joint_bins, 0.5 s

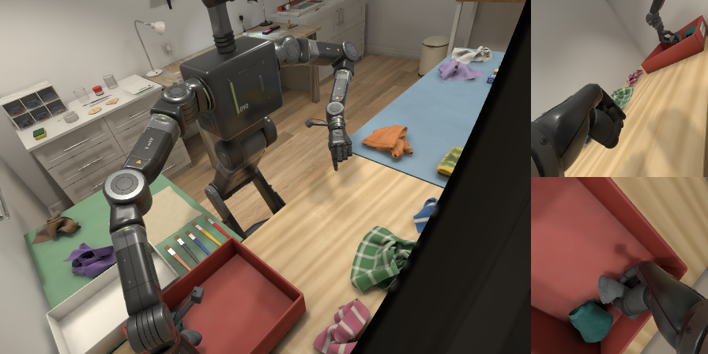R joints 74 59 -97 41 99 -74 -23, 399 -602 867, -66 -5 -75, 75 5 -66, 9, tips 15 36 123, 21 60 125, 4 61 125, -13 56 122, -28 58 109. L joints 17 70 -66 131 -45 -15 92, 313 123 903, 37 -41 -83, -56 62 -56, 0, tips 21 -44 80, 17 -48 125, 6 -44 74, -10 -40 66, -22 -38 60. Torso joints 357. Base. Camera 843 -561 1619, -63 44 -64, 68 72 -17

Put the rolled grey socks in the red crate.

114 105 125 89 129 109 113 0 128 128 128 128 128 128 128 128 128 128 128 128 128 128 128 128 128 128 128 128 128 128 0 128 128 128 128 128 128 128 128 128 128 128 128 128 128 128 128 128 128 128
